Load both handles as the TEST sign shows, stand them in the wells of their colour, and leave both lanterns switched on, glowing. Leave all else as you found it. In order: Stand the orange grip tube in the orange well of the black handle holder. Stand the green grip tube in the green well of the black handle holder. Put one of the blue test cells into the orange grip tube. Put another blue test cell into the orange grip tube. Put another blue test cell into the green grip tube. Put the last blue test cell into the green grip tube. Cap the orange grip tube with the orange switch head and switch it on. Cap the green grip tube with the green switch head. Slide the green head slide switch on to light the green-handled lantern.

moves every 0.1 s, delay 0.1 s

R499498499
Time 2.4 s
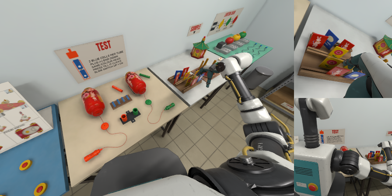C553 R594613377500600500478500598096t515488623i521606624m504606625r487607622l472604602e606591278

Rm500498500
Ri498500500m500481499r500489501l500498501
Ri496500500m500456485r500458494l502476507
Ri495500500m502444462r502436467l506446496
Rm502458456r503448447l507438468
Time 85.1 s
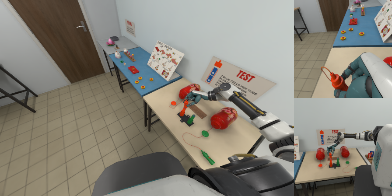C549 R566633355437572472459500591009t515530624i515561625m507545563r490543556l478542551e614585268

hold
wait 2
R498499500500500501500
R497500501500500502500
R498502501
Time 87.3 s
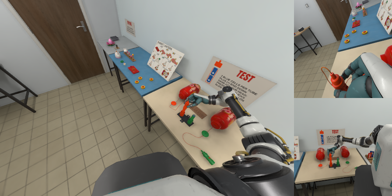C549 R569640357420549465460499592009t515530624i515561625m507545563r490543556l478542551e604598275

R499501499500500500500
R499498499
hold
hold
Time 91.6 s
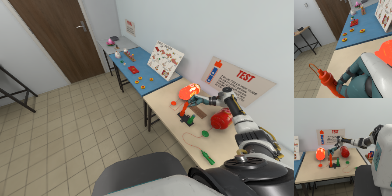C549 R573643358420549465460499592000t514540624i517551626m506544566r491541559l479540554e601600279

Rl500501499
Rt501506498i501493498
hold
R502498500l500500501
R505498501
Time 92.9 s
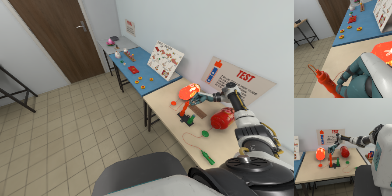C549 R580640360427557461456506590000t515537624i517555626m506544568r490541561l478541554e600597283

R510495493496495476500m500500502r500499504l500499502
R511496491496495472500m500501502r500500502l500500502
R511497490496496467500r500500502
R509499489496498464500t500499500r500500501
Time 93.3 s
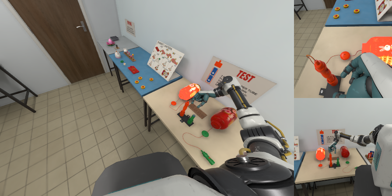C549 R585640357450573454456524586021t515522624i515572626m506543573r490540565l478540557e603595281

R506500488499501463500l501500501
R503501486502504464500
R498503482505508465500
R493504479508510468500
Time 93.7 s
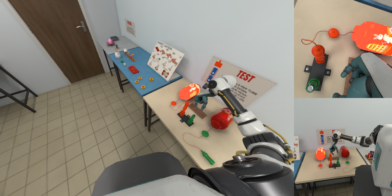C549 R590641352498588453480545587022t515521624i515573626m506544574r490540566l479539559e605597275

R490506472511513473500
R489508467512516478500
R490510461512519482500
R492511457511521486500
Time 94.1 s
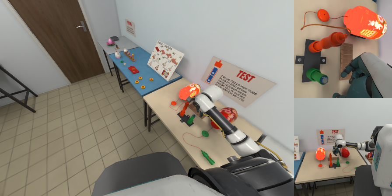C549 R587645340522591465514532594022t515521624i515573626m506544574r490540566l479539559e602607263

R495512454510522489500
R498513453508522491500
R501514449506523492500
R503515444504524492500
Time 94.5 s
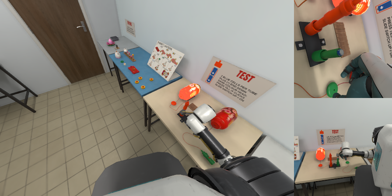C549 R586650321526592470547515587022t515521624i515573626m506544574r490540566l479539559e593618244

R504515443502523491500
R504514445500522491500
R503512453499518492500
R502511460499515494500
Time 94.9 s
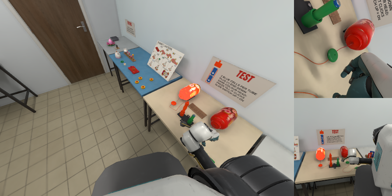C549 R588657297526590465574505567022t515521624i515573626m506544574r490540566l479539559e581622224

R501509470499511495500
R500508477498508496500
R499507485498505497500
R499505492
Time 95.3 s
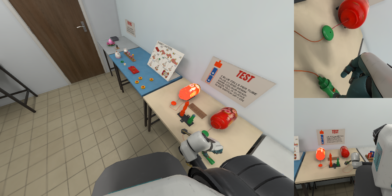C549 R589661285526588460583500555022t515521624i515573626m506544574r490540566l479539559e574622213

R499503497499501499500
hold
hold
hold
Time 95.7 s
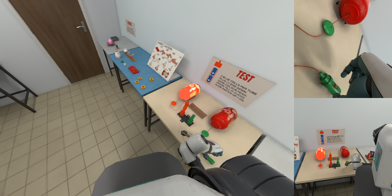C549 R589662283527587459584500554022t515521624i515573626m506544574r490540566l479539559e572622212

hold
hold
R498499502
R498499503
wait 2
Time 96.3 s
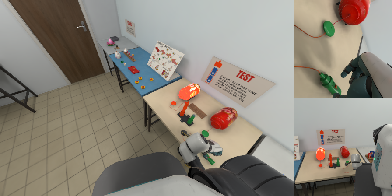C549 R589662284527587459584500554022t515521624i515573626m506544574r490540566l479539559e572623212

R499500501
R499508500
R499516499
R499516499500501500500
R499512500t500505500i500494500
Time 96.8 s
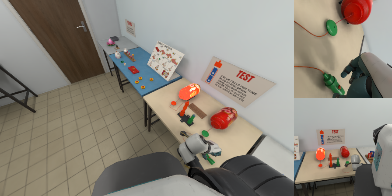C549 R589665284527587459584500554022t515521624i515573626m506544574r490540566l479539559e571623211

R499506501
R499503501i500494500
Rt500504500i500494500
Rt500504500i500494500
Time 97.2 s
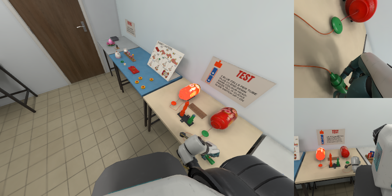C549 R589670283526587459585500553015t515525624i515567626m506544574r490540566l479539559e569623211

Rt500504500i500494500
Rt500504500i501493500
Rt500504499i501494498
Rt501512496i502487495m500500497r500500497l500500498
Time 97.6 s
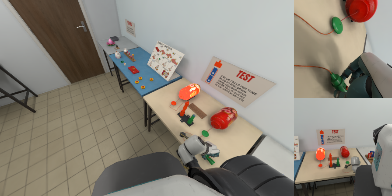C549 R589670283526587459585500553010t515528625i515562626m506544574r490540566l479539559e569623211

Rt502519494i503481492
Rt502521493m500500497r500500497l500500497
R499496501i503481493m500500497r500500497
R498494501m500500497r500500497l501501498
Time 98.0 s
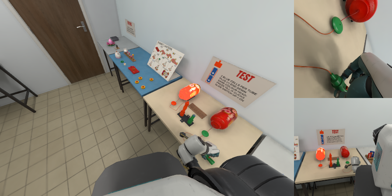C549 R589670283526587459585500553009t515529624i516560625m506544571r490540563l479540557e569623211

R499493501500499500500m500500497r500500497l501501498
R499492504499498502500m500500497r500500497l500501498
R501489516495493507500
R502486531491487511500m500500497r500501497l500500498
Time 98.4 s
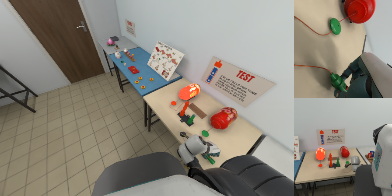C549 R589668283526587459584500554008t515529624i515561625m507544568r490540561l479540554e571623212

R504487540486480514500
R506490543482476516500m500500497l500501498
R508490541480475516500
R508490537480476516500m500501498r499501499
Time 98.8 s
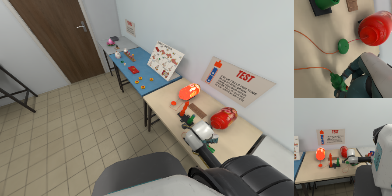C549 R591663298522583448564528571008t515529624i515561625m507544565r490541557l479541552e591618230

R509489531480477517500
R510487526480479519500
R511485521482481522500r500502499
R509484518484483526500
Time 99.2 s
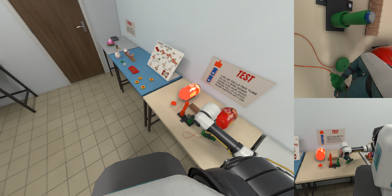C549 R596658311523570432528562574009t515529624i515561625m507545563r490541557l478542551e607604250

R505483515487485529500
R500481513491488533500
R494481512496491535500
R490480512500493536500
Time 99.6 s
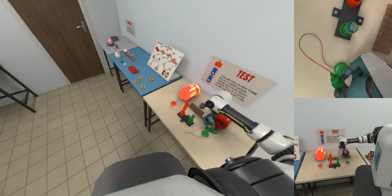C549 R599651317513563423483577561009t515529624i515561625m507545563r490543556l478542551e615587262

R486480512505495536500
R484480513509497536500
R483481514512500535500
R482482516514502534500
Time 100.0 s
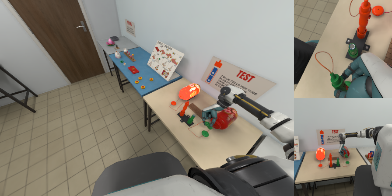C549 R593643323485567427442554561009t515529624i515561625m507545563r490543556l478542551e618577267

R483483517517504531500
R484484516518506529500
R488488513515507523500
R491491510512507517500
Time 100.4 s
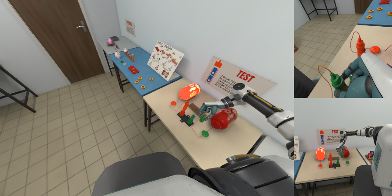C549 R585636331451568445431508572009t515529624i515561625m507545563r490543556l478542551e618575267

R493494507509506513500
R494496505507505510500
R495498504505504507500
R496498503504503505500
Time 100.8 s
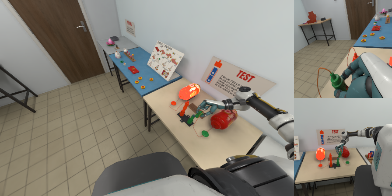C549 R582634335433563460438484577009t515529624i515561625m507545563r490543556l478542551e618577266

R497498502503502504500
R498499500502501503500
R498499499
hold
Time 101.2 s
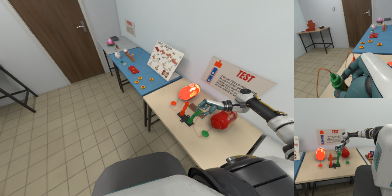C549 R581634337428560465442476578009t515529624i515561625m507545563r490543556l478542551e617578266

hold
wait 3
R499498498
hold
hold
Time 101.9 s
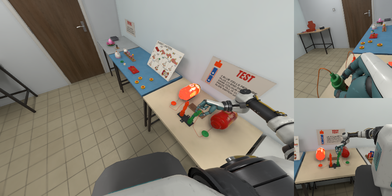C549 R581634336428560465442476578009t515529624i515561625m507545563r490543556l478542551e617578266

hold
hold
R497499500
R496500500
R497502500
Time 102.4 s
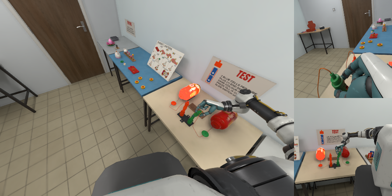C549 R580634336428560465442476578009t515529624i515561625m507545563r490543556l478542551e617578266

R499503499
R499504499
R499504499
R499502500
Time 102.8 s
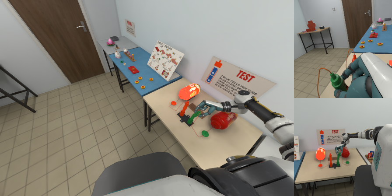C549 R580636336428560465442476578009t515529624i515561625m507545563r490543556l478542551e617580266

R499500501499500500500
R498499503
R498500504497500500500
R498501504494500499500
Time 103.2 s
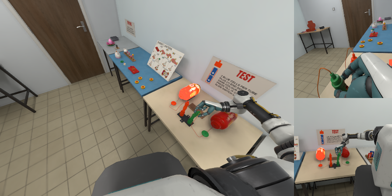C549 R580637337428559464442477578009t515529624i515561625m507545563r490543556l478542551e616583266

R498502504490500499500
R498502505487500498500
R498502505486500498500
R499502504488500498500
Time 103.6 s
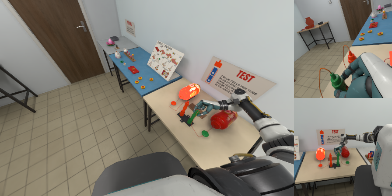C549 R580638339429554455442490581009t515529624i515561625m507545563r490543556l478542551e612589269

R499503503491500499500
R498502501
R498502499
R499502499
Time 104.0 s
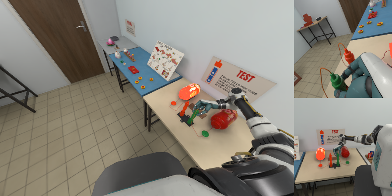C549 R580640340429550449441500581009t515529624i515561625m507545563r490543556l478542551e609593272

R499501499
R499498499
hold
hold
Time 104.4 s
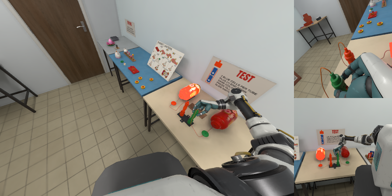C549 R580640340430550449441500581009t515529624i515561625m507545563r490543556l478542551e608594273

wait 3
R499497499t501511497i502489496
Rt500501500i500499500
Rt500498500i500502500
R500498500t500496500i500504500
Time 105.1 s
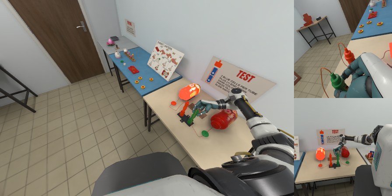C549 R580640340430550449441500581010t515529624i515562626m507545563r490543556l478542551e609593272

R504499503t501495500i500507500m500500502r500499502l500499501
R509500506t500502500i500497499m499498511r500497510l501497508
R511501508t501509499i501490498m500498509r500498509l501498507
R511503507t500505500i500495500m500499508r500499507l501499506
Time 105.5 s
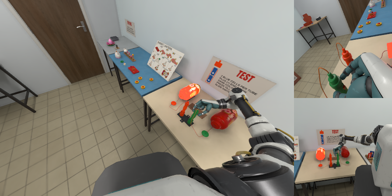C549 R581640341430550450442499581016t515525624i515567626m507545564r490542557l478541552e607594275

R508505505t500504500i500497500
R504506503t499502501i500498501
R500505501i500496500
R499504499t500504500i501496500
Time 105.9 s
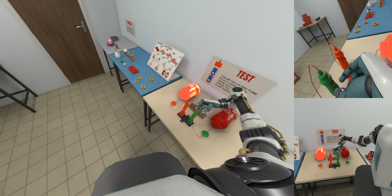C549 R586643344429550450442499581005t515532624i516559625m507543574r490540566l479539559e603596281

R499503498t500505500i501495500
R498502498t500505500
R496501497t500505500i500495500
R496500497t500505500
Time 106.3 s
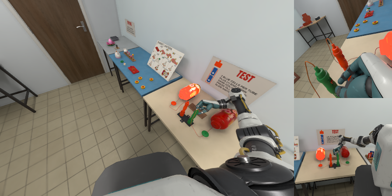C549 R586645344430550449441500581000t515537625i517554626m507543574r490540566l479539559e601597283

R495499496t500505500
R494498495t500504499i501495499
R493498494t501509497i502490497m500500498r500500498l500500499
R494498495t500505498i501494498m500500497r500500497l500500497
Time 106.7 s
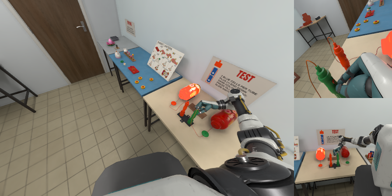C549 R585646343430550449441499581000t515540625i516552626m507543574r490540566l479539559e602597280

R496497497m500500497
R497495498m500500497r500500497
R497494498t501509497i501491497m500500497l500501498
R498493498t501507498i501493498m500500497r500500497
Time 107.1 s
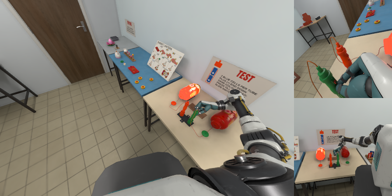C549 R583645342430550450442500581000t515540625i517551626m507543571r490540563l479539556e604597278

R498493498m500500497r500501498l500501498
Rt501506498m500501498r500501498
R499496499i501494498
R499497499
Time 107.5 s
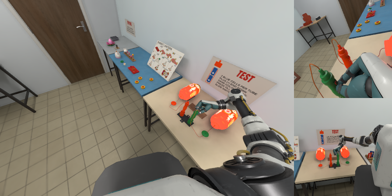C549 R583643342430550449441500581000t514540625i517551625m507544567r490541560l478540554e605596277

Rt501507498i501493498
Rt501505499i501496499m500500501r500500501
Rt501507498i501495498m500499502l501500501
R501498500t501508498i501494498m500500501
R503498502l501500500
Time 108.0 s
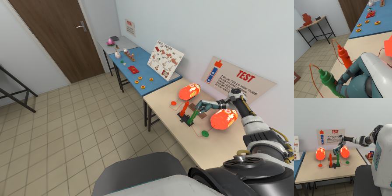C549 R583643342430550449441500581000t515540625i517551626m507544568r490541560l479540554e605596277

R507496505m500500499r500500499l500500499
R508494506t501508497i501491497m500500498r500501498
R506495504t501507498i501492498l500500499
R503496502
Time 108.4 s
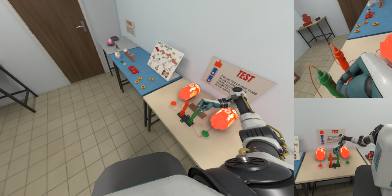C549 R586642345429550450442499581000t514541625i517551626m507544567r490542559l479540554e603596281

R504493503t501497500i500504501m500500501r500499501l500500501
R507490504t500479501i498525503m500499505r500500502l500500503
R511485506t501470501i498536501m500499507r500497504l500499503
R513480507t500470499i498534499m500500506r500497504
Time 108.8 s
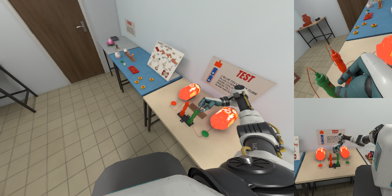C549 R589640347430550450442499581007t515530626i516561628m507543569r490542560l478540555e601595285

R512474507t500480498i500520497m500500502r500498504l500500502
R510470506m500500502l500500502
R508469505
R505472504t500499500r500501502l501499502
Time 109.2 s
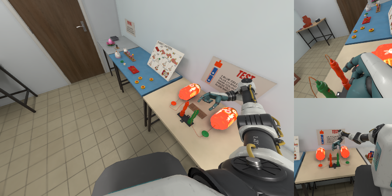C549 R595630350429550450442500581046t515505624i515589626m507543574r490539565l478540558e600589291

R502479502
R500485501
hold
hold
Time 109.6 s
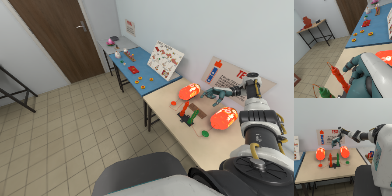C549 R597622352430550449441500581047t515504624i515589626m507543574r490540566l479539560e601585294

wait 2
R497497497
R496497496
hold
R497497496
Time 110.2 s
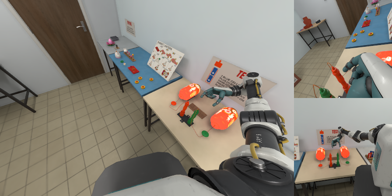C549 R596622352430550449441500581047t515504624i515589626m507543574r490540566l479539560e601585293

hold
hold
R498498498499500500500
hold
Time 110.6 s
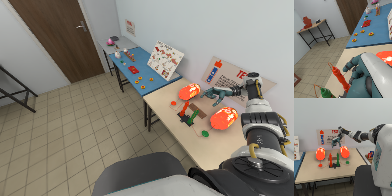C549 R596622352430550449441500581047t515504624i515589626m507543574r490540566l479539560e602585292

R497498498500500500500
hold
hold
hold
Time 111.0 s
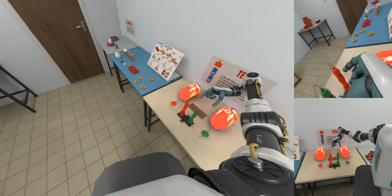C549 R596622352430549449441500581047t515504624i515589626m507543574r490540566l479539560e602585292

hold
hold
hold
hold
